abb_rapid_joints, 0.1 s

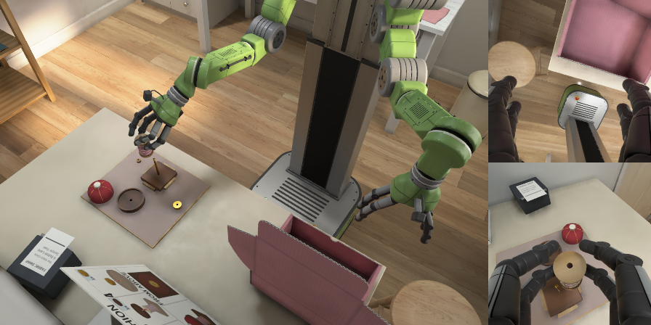R joints 2 -34 59 78 -3 -62 130, 586 -280 174, 75 -29 -59, -36 -93 0, 23, tips 18 -20 146, 18 20 146, -18 22 147, -18 -23 147. L joints 34 -27 90 51 134 141 -157, 432 399 214, 14 -7 -99, 32 -94 11, 126, tips 18 74 147, 18 -74 147, -18 -74 147, -18 74 147. Torso joints 759. Base. Camera 984 405 974, -49 -39 -78, -61 79 -1
T_ROB_R: MoveAbsJ [1.8,-33.6,58.6,78.3,-2.8,-61.9,130.3], vmax, fine, tool0;
T_ROB_R: g_MoveTo 23.4;
T_ROB_R: Set_thumb [18.4,-19.7,146.3];
T_ROB_R: Set_index [18.4,19.6,146.4];
T_ROB_R: Set_middle [-18.4,22.4,147.2];
T_ROB_R: Set_ring [-18.4,-22.5,147.1];
T_ROB_L: MoveAbsJ [34.5,-27.0,90.4,50.5,133.7,140.6,-156.5], vmax, fine, tool0;
T_ROB_L: g_MoveTo 126.1;
T_ROB_L: Set_thumb [18.4,74.0,146.6];
T_ROB_L: Set_index [18.4,-74.1,146.5];
T_ROB_L: Set_middle [-18.4,-74.1,146.5];
T_ROB_L: Set_ring [-18.4,74.1,146.5];
Set_torso [759.5];
Set_base [0.0,0.0,0.0];

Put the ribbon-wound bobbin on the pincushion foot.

T_ROB_R: MoveAbsJ [1.6,-33.6,58.7,78.4,-2.8,-62.0,130.5], vmax, fine, tool0;
T_ROB_R: g_MoveTo 23.8;
T_ROB_R: Set_index [18.4,19.4,146.4];
T_ROB_R: Set_middle [-18.4,11.4,143.2];
T_ROB_R: Set_ring [-18.4,-11.0,144.1];
Set_base [0.0,-0.2,0.0];
